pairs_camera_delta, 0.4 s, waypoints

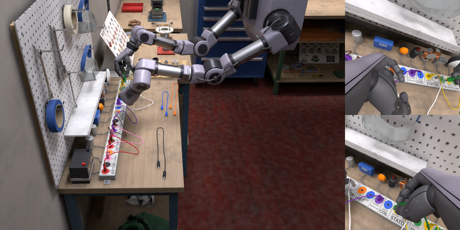R -245 -203 1818, 12 96 26, -99 13 -3, 3, tips 15 37 124, 21 54 125, 5 56 126, -12 43 55, -28 41 51. L -198 -101 1713, 13 1 99, 84 -54 -11, 11, tips 15 -28 108, 22 -64 109, 5 -43 74, -11 -40 66, -27 -37 60. Base. Camera 1000, 0 -83 -56

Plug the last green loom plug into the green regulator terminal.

R: position x=-25 y=-14 z=+72 rotation rx=+16.6 ry=+16.7 rz=+16.7 grip=-3 thumb thumb_x=+2 thumb_y=+19 thumb_z=-7 index index_x=-1 index_y=-8 index_z=-4 middle middle_x=+0 middle_y=-12 middle_z=-6 ring ring_x=+0 ring_y=+0 ring_z=+0 little little_x=+0 little_y=+0 little_z=+0 | L: position x=+0 y=+0 z=+0 thumb thumb_x=+0 thumb_y=+1 thumb_z=+0 index index_x=+0 index_y=+0 index_z=+0 middle middle_x=+0 middle_y=+0 middle_z=+0 ring ring_x=+0 ring_y=+0 ring_z=+0 little little_x=+0 little_y=-1 little_z=+0 | base forward=+0 left=+0 turn_left=+0.0
